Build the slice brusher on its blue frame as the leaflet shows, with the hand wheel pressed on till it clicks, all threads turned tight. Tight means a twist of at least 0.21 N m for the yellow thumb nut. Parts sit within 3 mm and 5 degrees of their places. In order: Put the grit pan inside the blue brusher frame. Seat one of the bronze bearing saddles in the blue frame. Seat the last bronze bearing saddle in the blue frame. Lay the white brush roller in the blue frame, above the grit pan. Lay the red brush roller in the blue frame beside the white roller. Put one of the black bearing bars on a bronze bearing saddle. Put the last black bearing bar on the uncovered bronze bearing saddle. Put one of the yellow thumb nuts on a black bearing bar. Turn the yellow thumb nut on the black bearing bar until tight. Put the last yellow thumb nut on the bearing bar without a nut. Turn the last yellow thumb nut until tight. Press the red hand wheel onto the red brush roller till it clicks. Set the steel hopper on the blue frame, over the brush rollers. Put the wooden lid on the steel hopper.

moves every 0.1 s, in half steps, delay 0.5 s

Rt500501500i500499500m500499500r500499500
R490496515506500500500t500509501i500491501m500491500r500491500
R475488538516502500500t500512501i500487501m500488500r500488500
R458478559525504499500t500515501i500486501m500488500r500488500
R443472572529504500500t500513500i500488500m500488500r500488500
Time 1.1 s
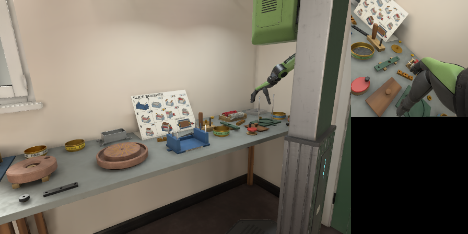C514 R639561575500600500433500574096t515488623i521606624m504606625r487607622e708465537

R434466576531504500500t500512500i500489500m500488500r500488500
R429464573529504500500t500512500i500490500m500488500r500488500
R423458569527504501500t500512500i500489500m500488500r500488500
R418454566525504499500t500510500i500488500m500488500r500488500
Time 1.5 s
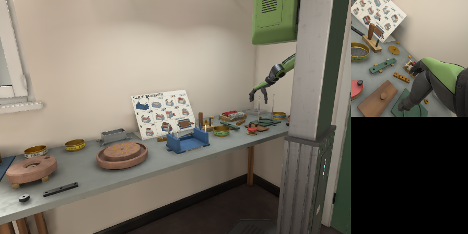C514 R636559580500600507434495575082t515498624i521594625m504596625r488596622e708468535

R415450560521504501500t500509500i500487500m500488500r500488500
R413446555519502501500t500509500i500494500m500493500r500495500
R414442548516500500500t500503500i500495500m500495500r500495500
R414438542515498500500t500503500m500496500r500496500
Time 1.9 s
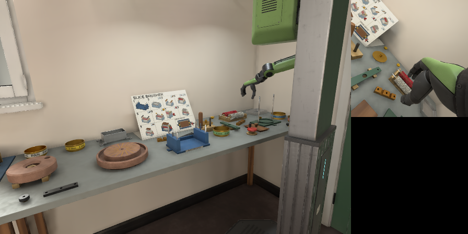C514 R621551597501595530436478574048t515515624i521578626m504580625r488580622e698489530

R414434536513498501500t500504499i500496499m500498499
R415432531511496501500t501516496i500491497m500495498
R418430525509494502500t500504499i500498499m500498499
R420430518509494502500t501509498i500495499m500497500
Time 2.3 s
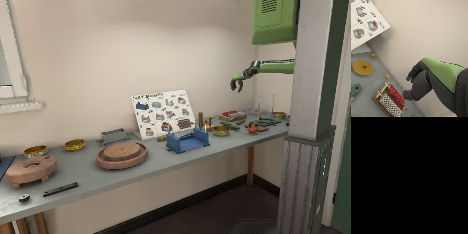C514 R606542608501591541437469571028t515525625i521568626m504569625r488570622e684502530

R429434513506492500500t499493502i500505501m500502501
R440444508506492500500i500505501
R460462505
R484482500
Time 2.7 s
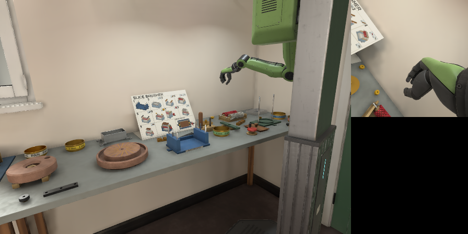C514 R586526616500587549436462567011t516535622i521560624m504563624r488566622e658514534

hold
R502500499
hold
B500500503
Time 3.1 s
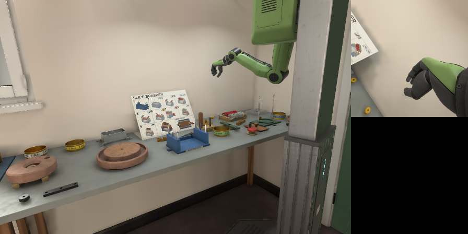C514 R573514619497585552433460562021t515529624i521565625m504565625r488566622e643515538

B500500510
B500500520
R498500499 B500500531
B500500540
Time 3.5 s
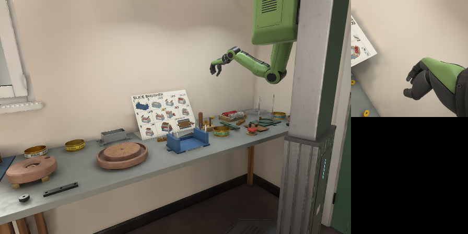C514 R573514619497585552433460562022t514529624i521565625m504565625r488566622e642515538

B500500549
B500500557
R498500499 B500500565
B500500571
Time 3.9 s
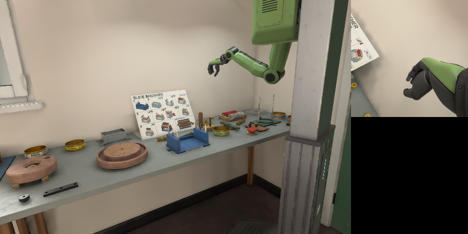C514 R567514617495585552431459560022t514529624i521565625m504565625r488566622e640515539

R498500499 B500500576
R498500499502498499500 B500500580
B500500583
R499500498500500500500 B500500585
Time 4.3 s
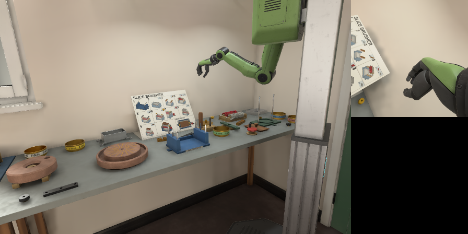C514 R541514606486585551421460547022t514529624i521565625m504565625r488566622e626515542

B500500585
B500500584
B500500582
B500500578
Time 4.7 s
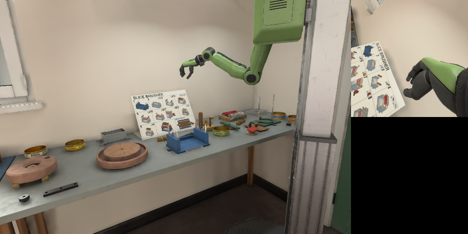C514 R514514589476585547413459529022t514529624i521565625m504565625r488566622e612515542

B500500574
B500500568
B500500561
B500500553
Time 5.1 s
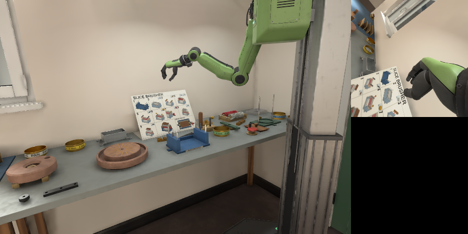C514 R486514561466585540409460508022t514529624i521565625m504565625r488566622e592515539

R502500501 B500500544
B500500535
B500500525
R501498502 B500500515
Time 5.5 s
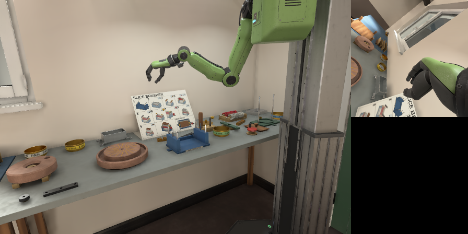C514 R467514529458585531409460487022t515529624i521565625m504565625r488566622e573515531

B499500506
R501500502 B494500501
B484500499
B473500499
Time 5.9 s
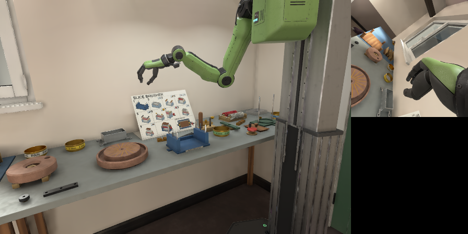C514 R461514514455585527411460478022t515529624i521565625m504565625r488566622e567515527

B463500499
B455500499
B447500499
B440500500
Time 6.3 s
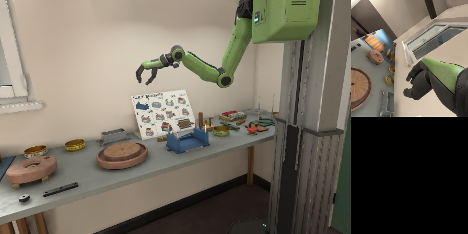C514 R461514511454585526412460477022t515529624i521565625m504565625r488566622e566515526

B435500500
B431500500
B429500499
B428500499
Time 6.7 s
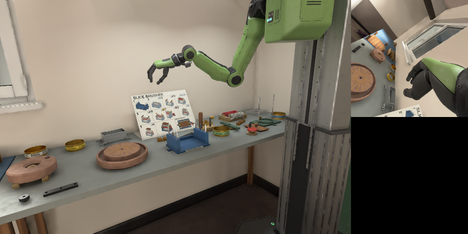C514 R477514514454585526412459477022t515529624i521565625m504565625r488566622e580515528

B429500499
B431500500
B435500500
R500500500500500500500 B440500500
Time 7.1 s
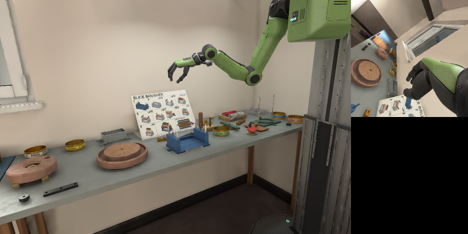C514 R504514519454585526412459477022t515529624i521565625m504565625r488566622e606515532

B447500499
B455500499
B464500500
B473500500
